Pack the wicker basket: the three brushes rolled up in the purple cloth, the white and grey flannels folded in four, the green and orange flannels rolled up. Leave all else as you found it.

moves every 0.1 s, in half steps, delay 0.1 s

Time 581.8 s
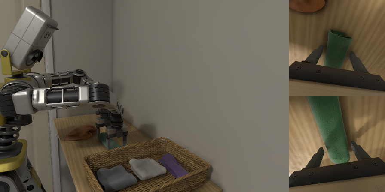C512 R467625492500600499586501552081e458536429 L446625527500600500586500552078e395536566

R500522500 L500522500
L500514500
R500504500
L500500500
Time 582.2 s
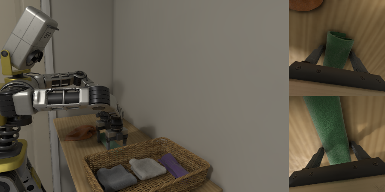C512 R467629492500600499586500552081e458539430 L446629527500600500586500552078e396538565

R498500499500500500487 L500500500500500500490
hold
hold
hold
R500500500500500500490 L500500500500500500492
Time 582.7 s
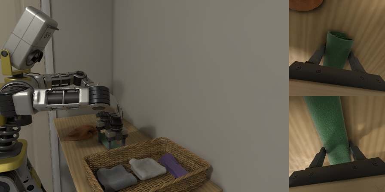C512 R467629492500600499586500552068e458539430 L446629527500600500586500552068e396538565

R500500500500500500490
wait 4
R500500500500500500503
hold
hold
